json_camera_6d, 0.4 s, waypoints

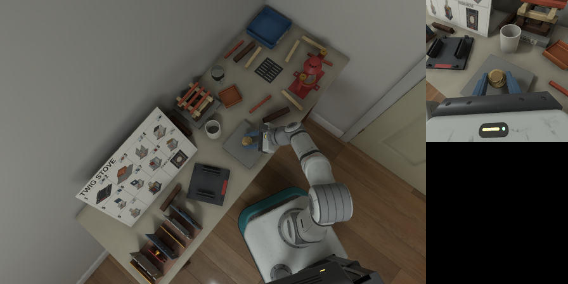R 140 -3 1313, -71 12 70, 9 -96 26, 40. Camera 1340, -9 -27 -96
{"arm": {"position": [0.140, -0.003, 1.313], "rotation": [-0.703, -0.247, -0.667, 0.092, -0.961, 0.259], "gripper": 0.040}}

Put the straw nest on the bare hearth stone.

{"arm": {"position": [0.141, -0.001, 1.322], "rotation": [-0.703, -0.247, -0.667, 0.091, -0.961, 0.260], "gripper": 0.038}}
